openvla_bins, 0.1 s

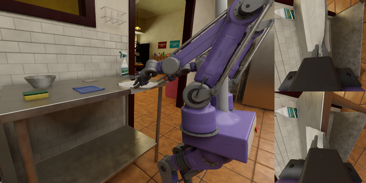R 177 -77 1040, -61 35 71, 35 92 -15, 17. L -12 -38 875, -37 34 87, 39 90 -19, 12. Camera 1102, 2 -97 -25

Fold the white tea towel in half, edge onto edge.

129 128 126 128 128 128 54 125 129 124 128 128 128 38
